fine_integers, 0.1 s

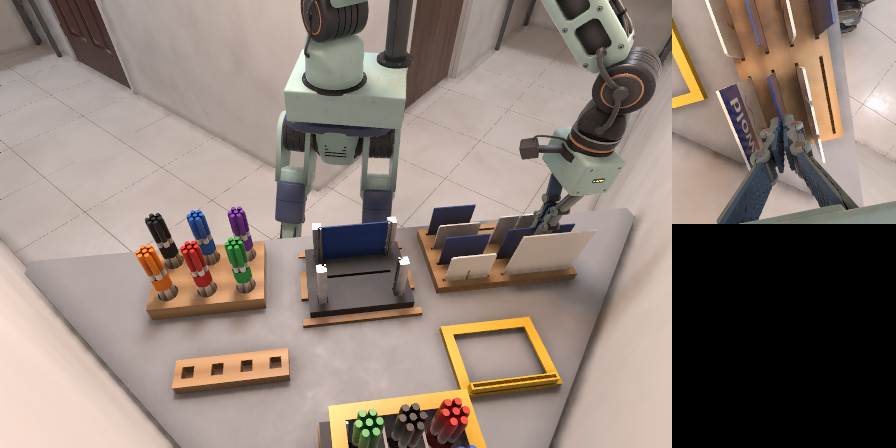R 360 424 101, -1 0 -100, -97 -25 1, 2. Base. Camera 887 119 625, -68 -9 -73, -13 99 0
36044,42442,10116,24800,-19211,-79,155,0,0,0

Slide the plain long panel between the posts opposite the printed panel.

36037,42395,12643,24805,-19220,-85,0,-13,3,0
